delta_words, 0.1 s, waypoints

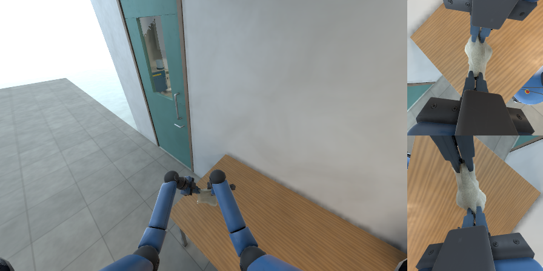R 67 771 442, 0 97 25, 2 -25 97, 8. L -37 774 444, 56 81 16, -9 25 -96, 8. Base. Head 0 38. Camera 996, 0 62 79, 100 0 0

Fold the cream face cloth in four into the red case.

R left 1 up 16 away 29 tipaway 4 ccw 10 close 3 L right 1 up 16 away 12 tipaway 4 ccw 10 close 4 B500500500 E495500
